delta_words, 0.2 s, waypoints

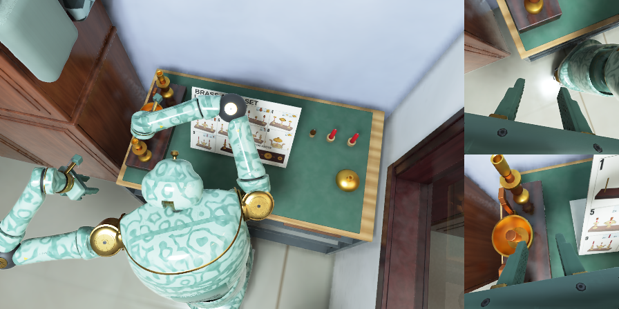R -292 1197 603, 7 82 57, 99 1 -14, 40. L -519 1176 327, 23 95 20, 67 0 -74, 47. Base. Camera 1444, -2 94 35, 100 2 0

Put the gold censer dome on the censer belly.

R right 54 up 7 away 1 tipnear 4 ccw 4 L right 0 tipaway 0 B500500500
